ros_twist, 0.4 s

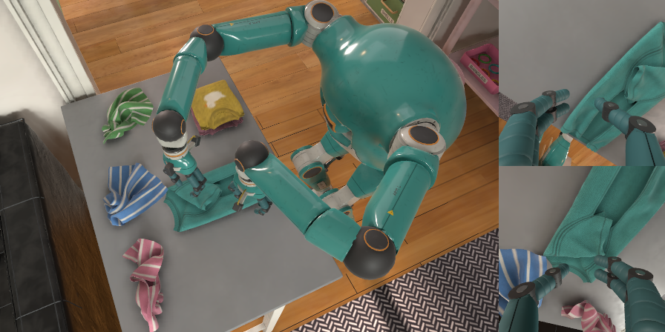R 608 5 786, 0 16 -99, -60 79 13, 36, tips 0 -27 146, 12 26 147, -12 26 147. L 470 122 796, -1 -1 -100, 61 -79 0, 36, tips 0 27 145, 12 -26 146, -12 -26 146. Base. Camera 662 507 1740, -21 -45 -87, -91 41 2

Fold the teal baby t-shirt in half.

right_twist: {linear: {x: 0.034, y: -0.054, z: -0.005}, angular: {x: -0.08, y: -0.08, z: 0.64}}
right_gripper: {position: 0.036}
right_thumb: {thumb_x: 0.000, thumb_y: 0.000, thumb_z: 0.000}
right_index: {index_x: 0.000, index_y: 0.000, index_z: 0.000}
right_middle: {middle_x: 0.000, middle_y: 0.000, middle_z: 0.000}
left_twist: {linear: {x: 0.133, y: -0.001, z: -0.005}, angular: {x: -0.11, y: 0.04, z: 0.64}}
left_gripper: {position: 0.036}
left_thumb: {thumb_x: 0.000, thumb_y: 0.000, thumb_z: 0.000}
left_index: {index_x: 0.000, index_y: 0.000, index_z: 0.000}
left_middle: {middle_x: 0.000, middle_y: 0.000, middle_z: 0.000}
cmd_vel: {linear: {x: 0.000, y: 0.000}, angular: {z: 0.000}}
